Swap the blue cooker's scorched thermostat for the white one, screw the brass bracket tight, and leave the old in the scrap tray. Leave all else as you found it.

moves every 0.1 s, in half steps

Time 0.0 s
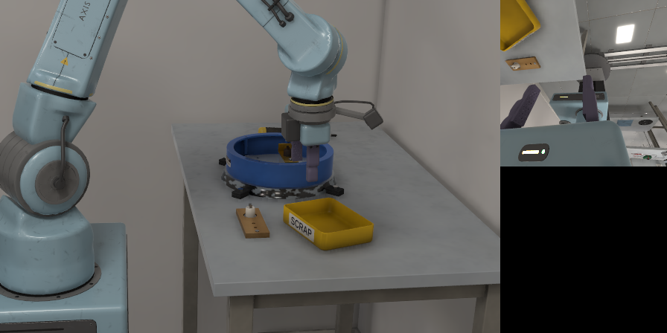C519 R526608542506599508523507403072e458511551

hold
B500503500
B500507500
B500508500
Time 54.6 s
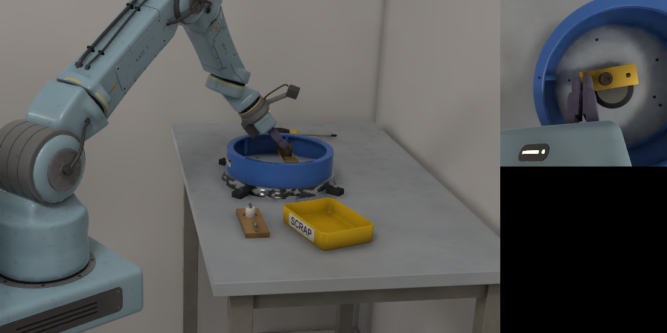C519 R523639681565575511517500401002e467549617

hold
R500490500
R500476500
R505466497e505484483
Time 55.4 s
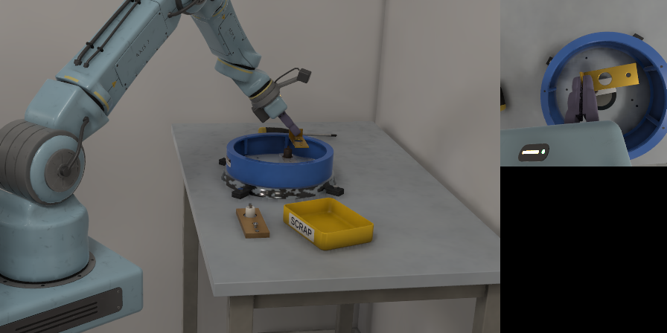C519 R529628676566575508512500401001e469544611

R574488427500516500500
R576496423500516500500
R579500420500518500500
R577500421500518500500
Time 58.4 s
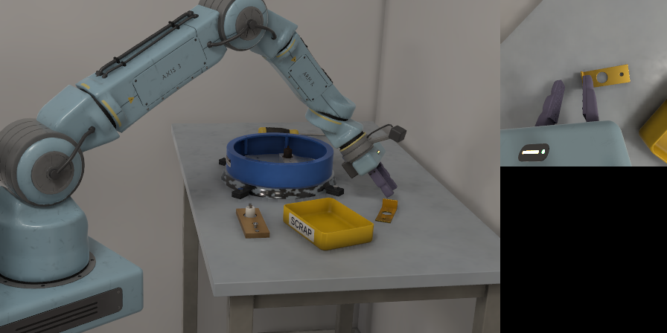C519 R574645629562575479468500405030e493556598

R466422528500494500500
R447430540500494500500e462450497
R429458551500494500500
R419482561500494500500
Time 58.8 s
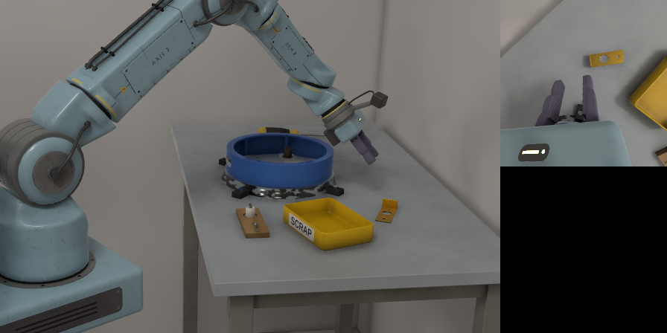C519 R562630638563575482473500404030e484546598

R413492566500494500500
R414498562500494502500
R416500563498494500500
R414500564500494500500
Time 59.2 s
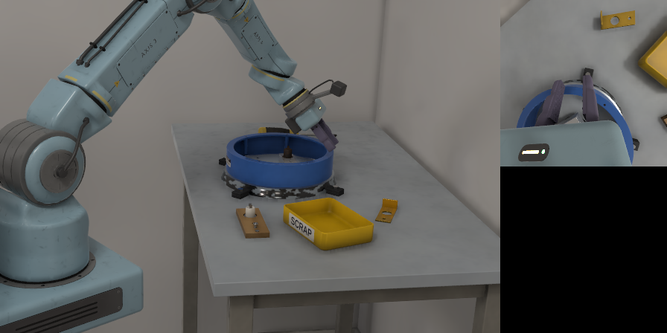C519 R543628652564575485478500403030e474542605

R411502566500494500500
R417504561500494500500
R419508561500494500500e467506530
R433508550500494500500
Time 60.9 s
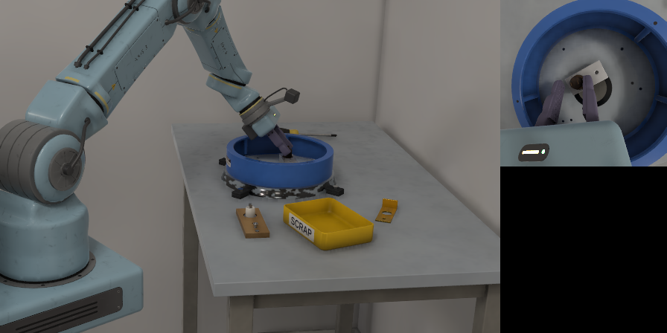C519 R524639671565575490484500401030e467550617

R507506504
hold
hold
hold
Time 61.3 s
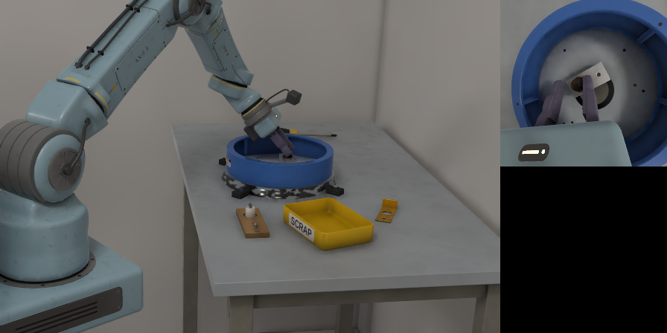C519 R525639671565575490484500401030e467551618

R500500500500500502484
hold
R500500500500500500500
hold
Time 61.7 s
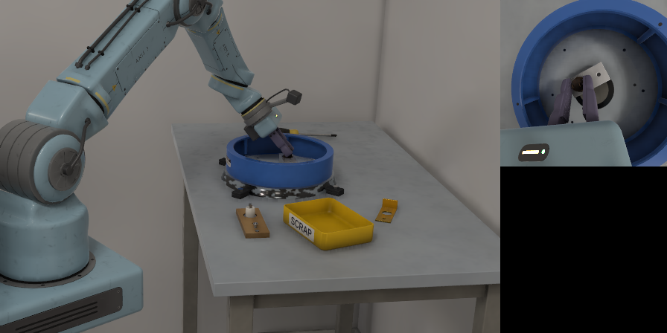C519 R525639671565575490485500401017e467551618

hold
R500492498500500500496
R501480496
R503462486
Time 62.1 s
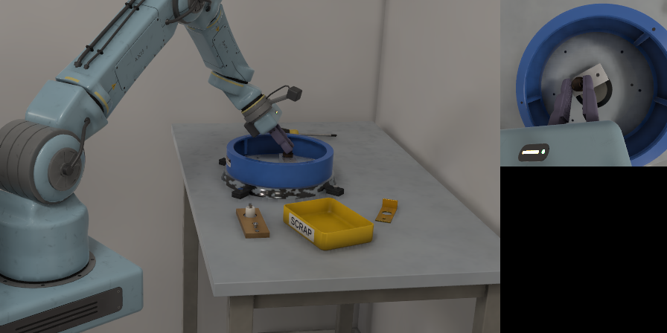C519 R525636670565575490485500401016e467549617

R507452473
R513452443
R519462416
R522476398
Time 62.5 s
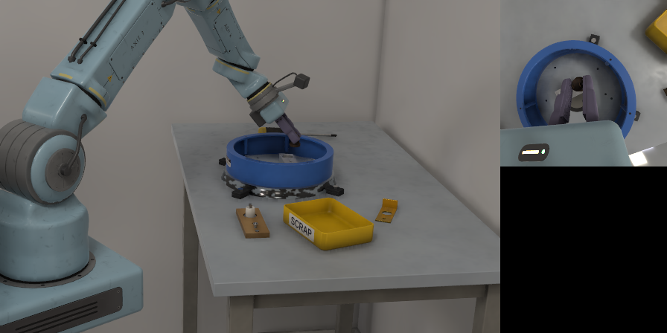C519 R528627656565575490485500401016e466539608

R523492394
R521498394e509462443
R523498392
R524500391
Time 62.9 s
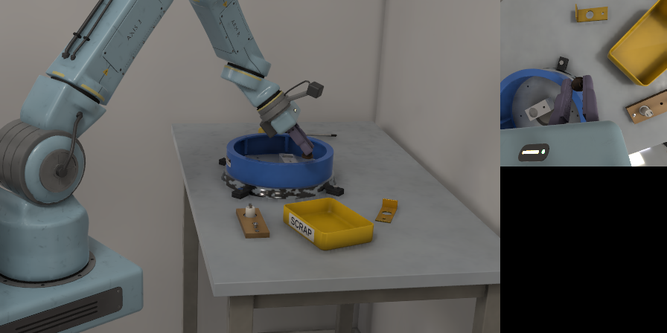C519 R533626633565575490485500401016e468530595

R521502392
R521504392
R523506392
R522524400
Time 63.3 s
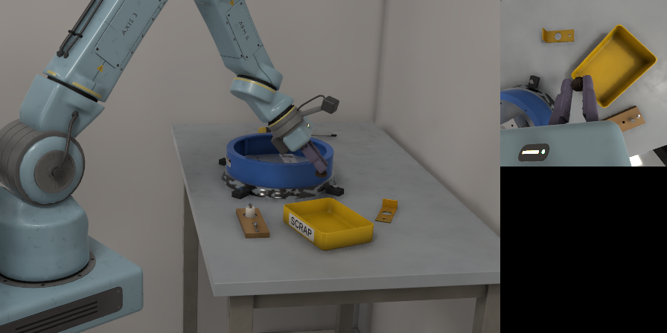C519 R539628610565575490485500401016e468525585

R517542414
R513546435
R509534455
R504518478
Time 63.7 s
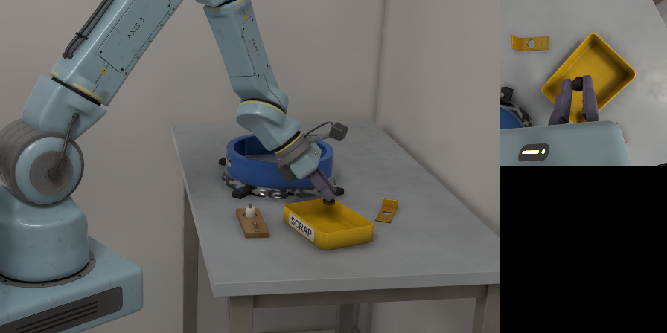C519 R541636598565575490484500401016e474527581

R502508492
hold
hold
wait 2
R500516498
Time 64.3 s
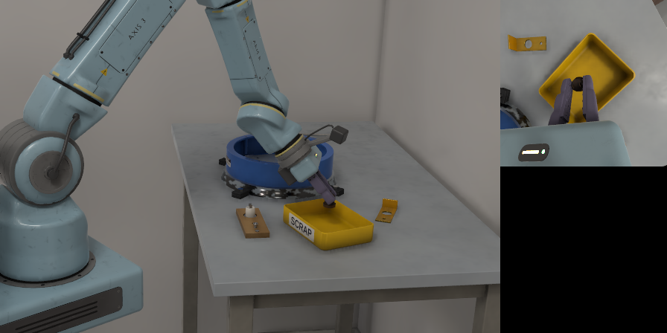C519 R541637597565575490484500401016e475527581

R498536498
R498546498
R498546500
R498536500
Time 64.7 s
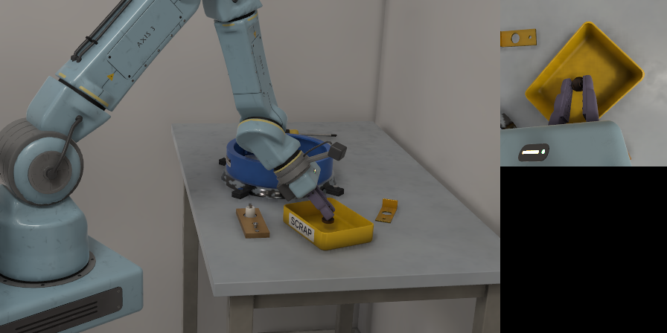C519 R541645596565575489484500401016e481533583

R500522500
R500510500
hold
hold
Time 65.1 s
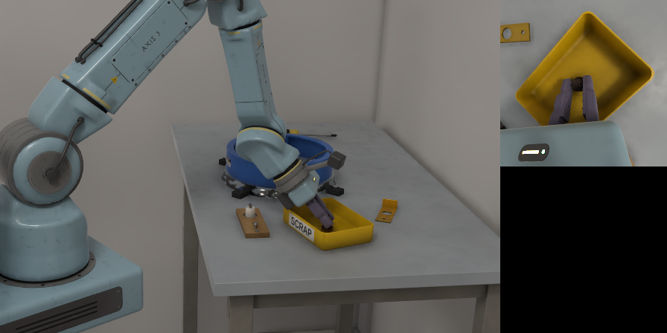C519 R541648596565575490484500401016e483535584

R500500500500500500513
hold
hold
hold
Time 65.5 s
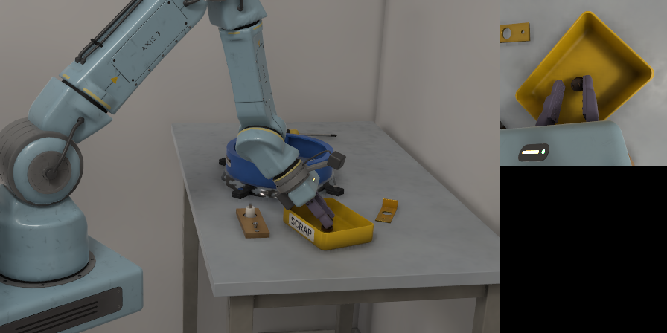C519 R541648596565575490485500401029e483535584

R500494498
R499486496
R497472495
R496460499
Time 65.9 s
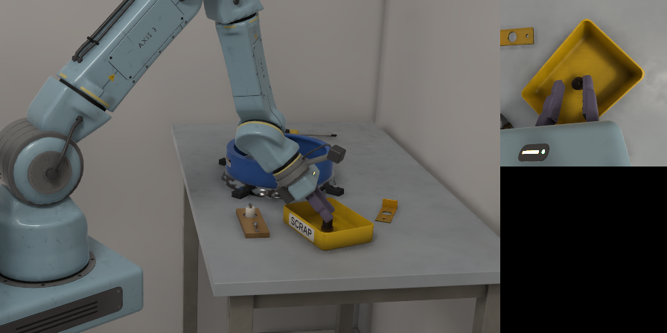C519 R540644595565575490485500401029e481532583

R481458504502496502500
R455464511501490504500
R429476519501486504500
R414490524499486504500
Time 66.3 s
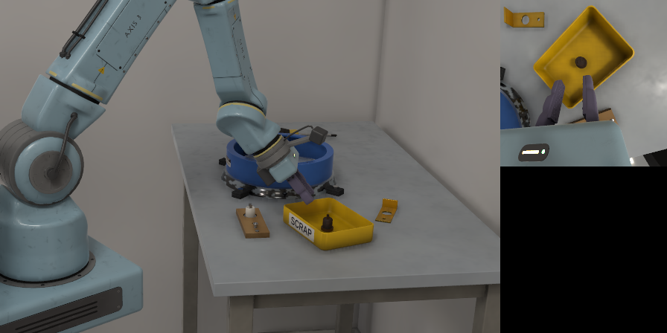C519 R529637598564577495492500400029e472525580

R408498522499486504500
R406500522501486506500
R410502521501488506500
R414504522499488504500
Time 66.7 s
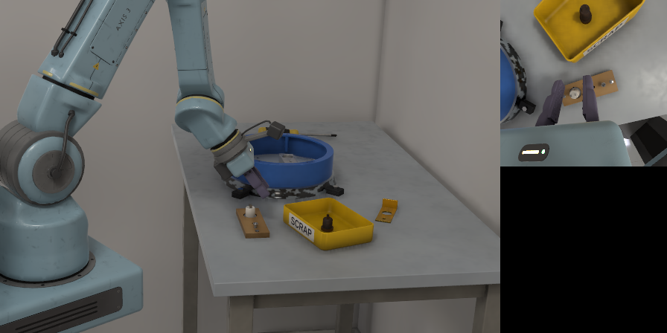C519 R509638603561579501502500400029e464521581

R429508519499490504500
R451512513500492502500
R472512507500494502500
hold
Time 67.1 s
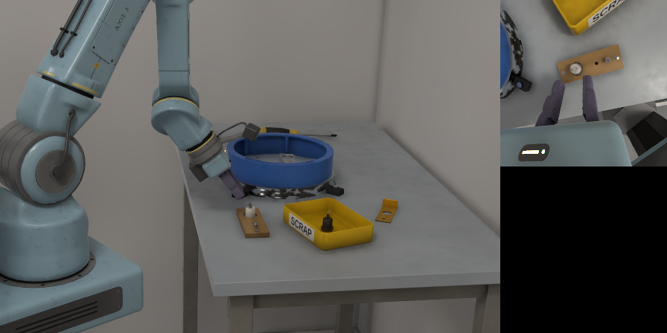C519 R500640605560580504508500400029e462520583

hold
hold
hold
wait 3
R511516504
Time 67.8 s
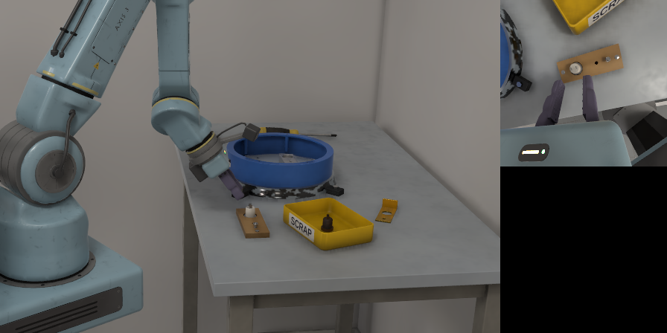C519 R500640605560580505508500400029e462520583

R521530506
R526534505
R522530502
R517524505
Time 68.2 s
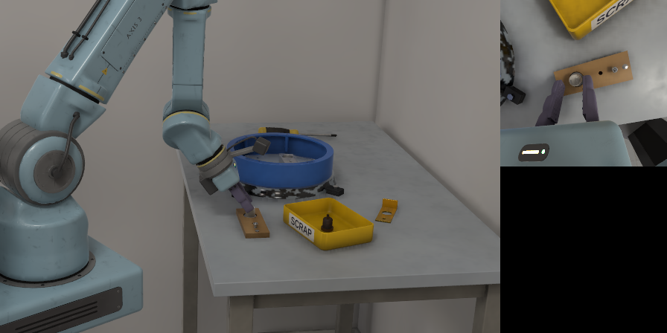C519 R505647607559580504508500400029e469526587

R513516509
R505506505
hold
hold
R500500500500500500484
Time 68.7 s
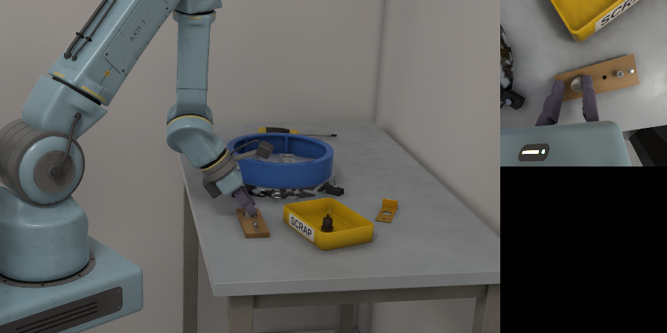C519 R506648608559580504508500400029e471528588

hold
hold
hold
R500498500
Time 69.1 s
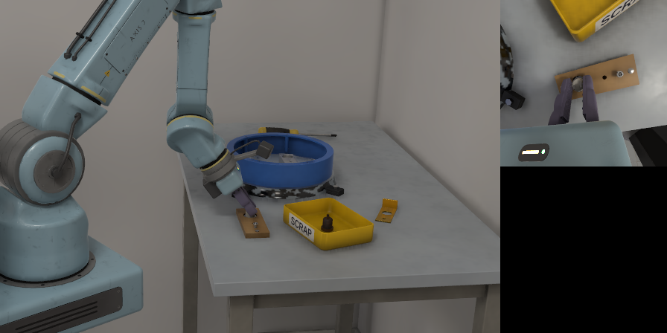C519 R506648608559580504508500400017e471528588

R500490500
R500478502500500500496
R504466513
R509456526
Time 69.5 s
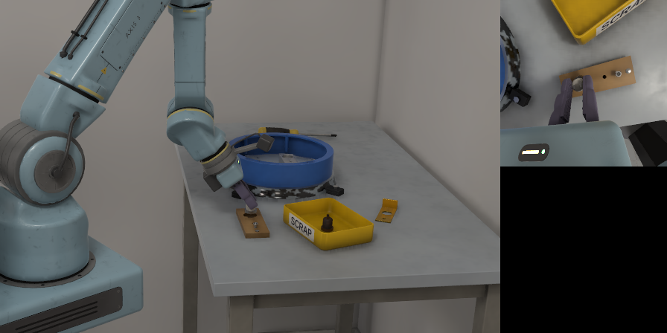C519 R506644609559580505508500400016e468525587

R514440542
R518428553
R521434569e461480492
R526452583
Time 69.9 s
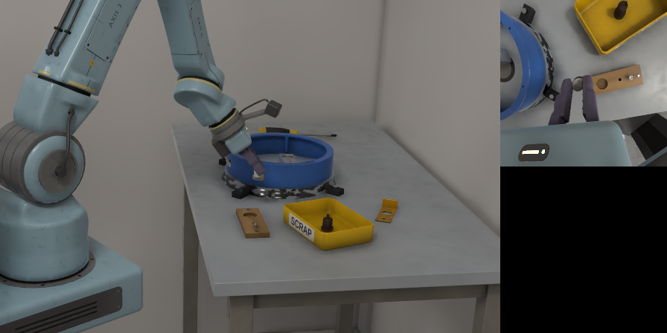C519 R510630620560580505508500400016e458519584

R530474594
R530490596
R531500600
R531502600
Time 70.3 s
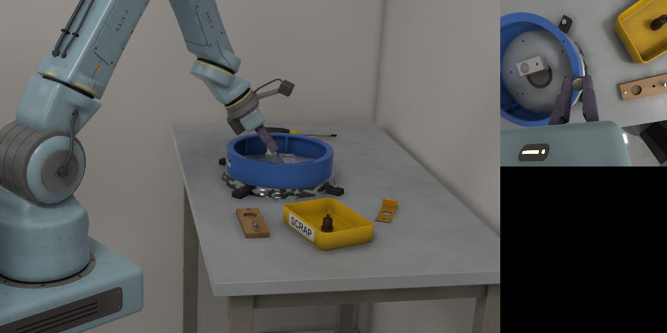C519 R516627641559580504508500400016e461524592

R533502600
R532508598
R529520589
R527534581
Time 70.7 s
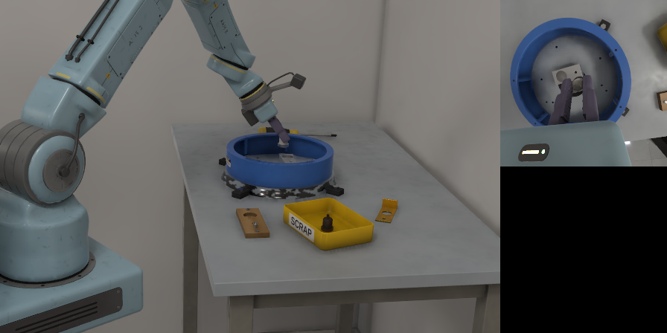C519 R523629662559581504508500400016e467536604

R519534559
R511528537
R505512515
R501504506
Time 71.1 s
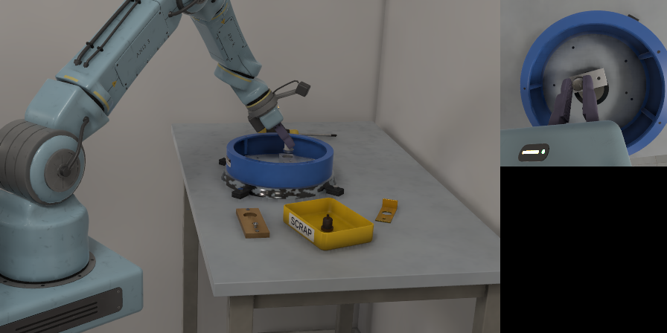C519 R526634671559580504508500400016e469544610

hold
hold
R500502498
R500504498
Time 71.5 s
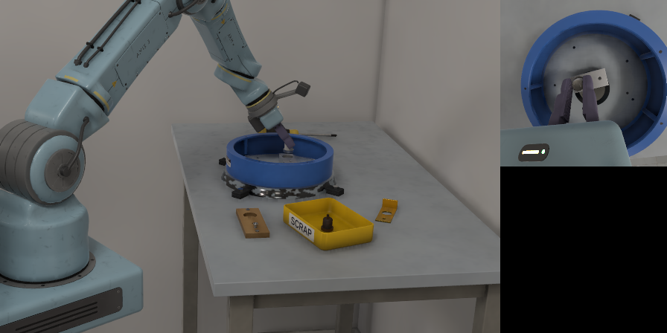C519 R526634671559580505508500400016e469544611

R500508500
R498512502
R498512502
R500512500
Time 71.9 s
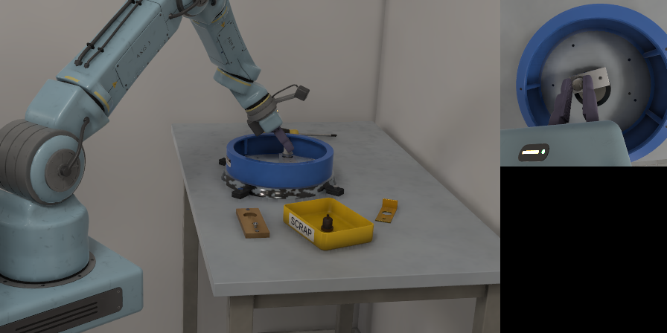C519 R525637672559580505508500400016e470545611

R500510498500502500500
R500510500
R500512500
R500508500
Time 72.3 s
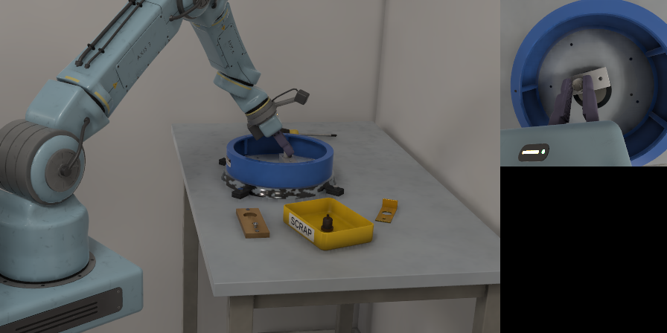C519 R526639671560580504507500400016e470546612

R500500500
hold
hold
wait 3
R500500502500500500513
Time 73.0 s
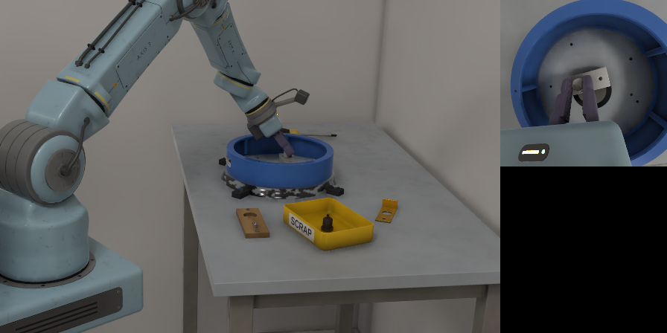C519 R526639671559580504507500400016e470546612

hold
hold
hold
R500498502
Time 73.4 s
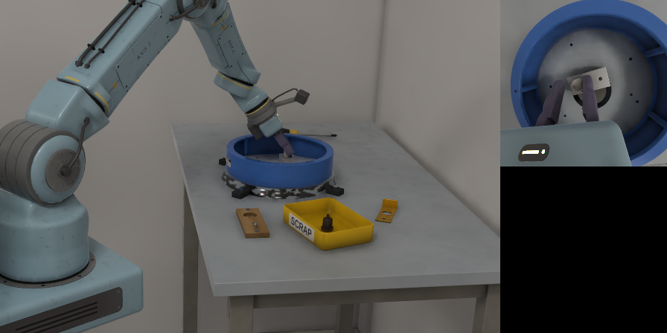C519 R526639671560580504507500400029e470546612

R498488500
R501476494
R511464486500502498500
R525460476500506498500
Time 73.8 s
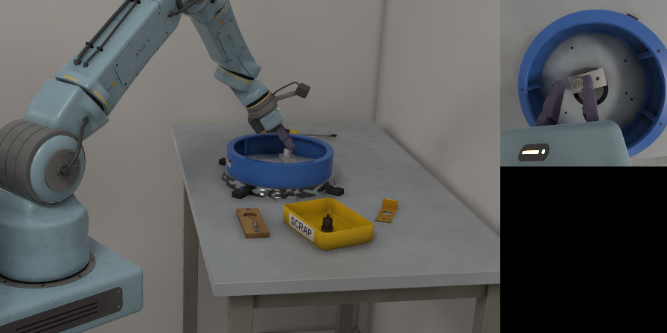C519 R526634670560580504506500400029e469543610

R545468458500512498500
R565480439500516498500
R575490429500518498500
R576496427501518496500
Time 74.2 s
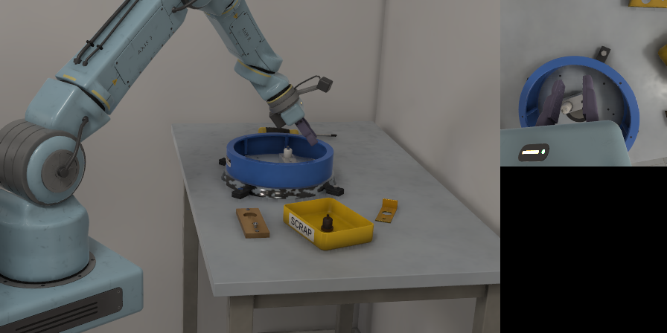C519 R539629658561579498496500400029e473541604

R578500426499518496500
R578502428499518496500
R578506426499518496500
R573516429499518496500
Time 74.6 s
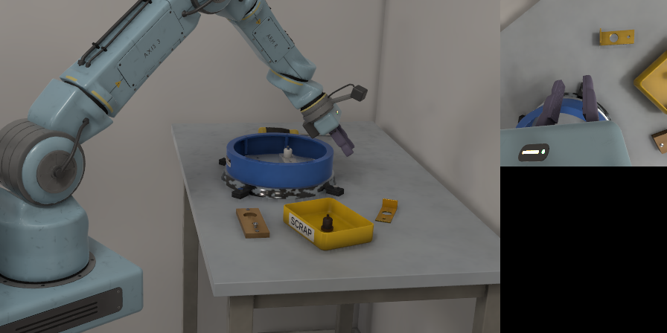C519 R556629642563577489482500402029e480543599

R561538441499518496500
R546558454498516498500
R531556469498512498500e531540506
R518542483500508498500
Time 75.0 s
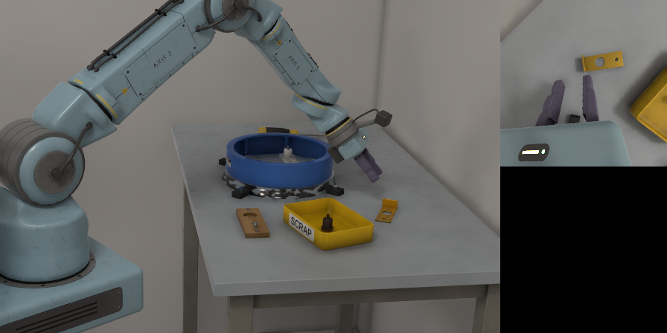C519 R567639632562576480470500404029e488551600

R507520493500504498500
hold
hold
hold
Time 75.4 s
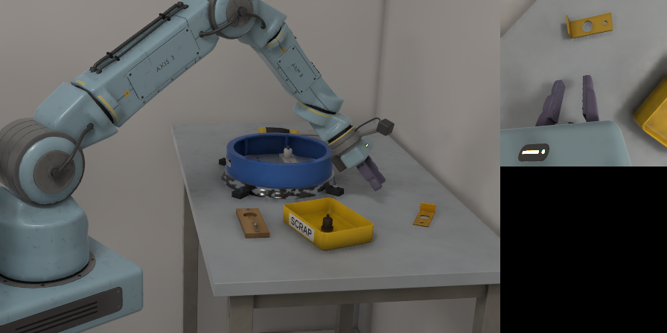C519 R568642631563575479469500405029e489553600

hold
R519496498500502500500
R540494494500504500500
R562498488500506500500
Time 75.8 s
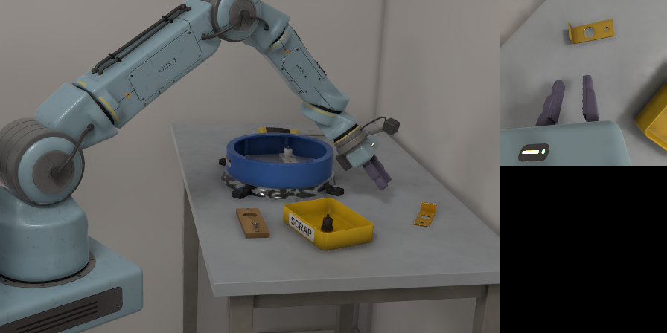C519 R571641631563575479468500405029e491554599

R574500488500506500500
R566504487
R547504491500502500500
R523502496
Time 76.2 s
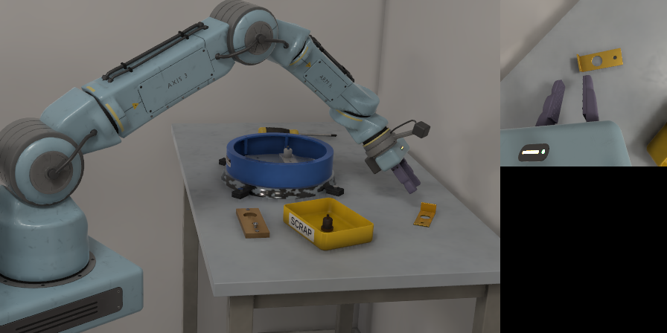C519 R585642628561575476464500407029e498563597

hold
hold
hold
R509514496500500500483
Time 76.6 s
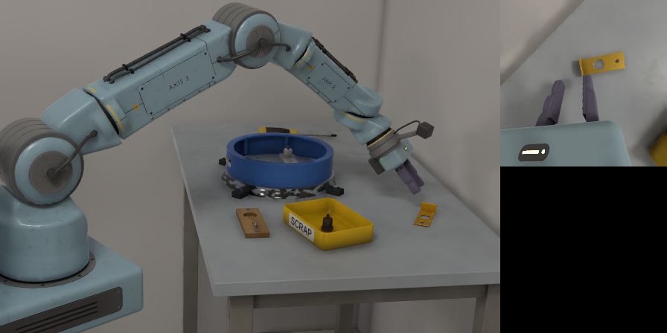C519 R587642628562575476464500407029e499564597

R520526492
R526532491
R524528493
R519522498
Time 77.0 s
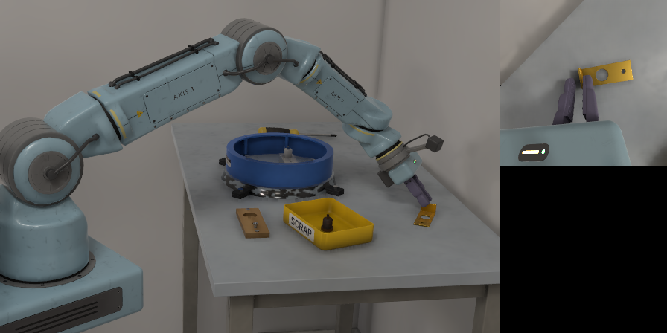C519 R592648626561575476464500407012e502571597

R512514500
R506506499
hold
hold
hold
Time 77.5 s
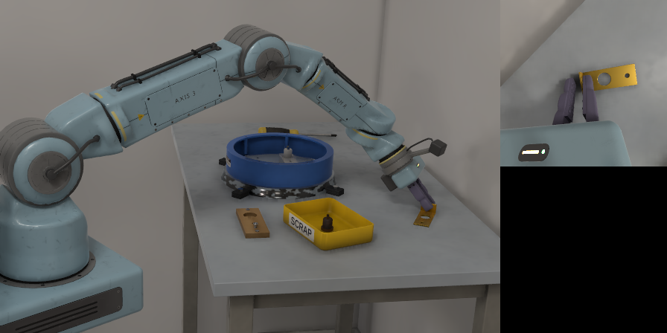C519 R593650626562575476464500407012e503573597

R500500500500500500487
hold
hold
hold
